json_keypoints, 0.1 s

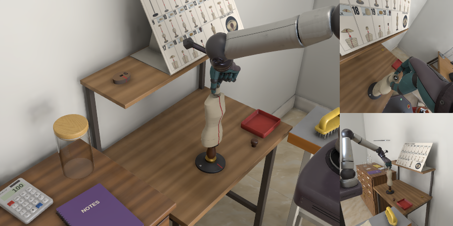R 504 41 329, 13 4 -99, 26 -97 0, 12, tips 15 28 124, 15 65 125, 7 45 63, -10 43 56, -22 41 51. Base. Camera -146 976 1070, 54 -59 -60, -74 -67 0
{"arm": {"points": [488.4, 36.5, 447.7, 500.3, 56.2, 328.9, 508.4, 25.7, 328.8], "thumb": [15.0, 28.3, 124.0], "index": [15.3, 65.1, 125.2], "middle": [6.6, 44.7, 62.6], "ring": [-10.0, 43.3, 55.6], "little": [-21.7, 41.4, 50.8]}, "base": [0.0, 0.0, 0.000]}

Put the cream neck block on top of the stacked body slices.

{"arm": {"points": [488.2, 36.1, 434.9, 501.6, 50.2, 316.1, 506.8, 30.9, 316.1], "thumb": [16.3, 38.8, 121.4], "index": [17.0, 54.4, 122.4], "middle": [6.6, 44.2, 62.8], "ring": [-10.4, 42.8, 55.6], "little": [-21.3, 41.4, 50.9]}, "base": [-0.1, 0.1, 0.000]}
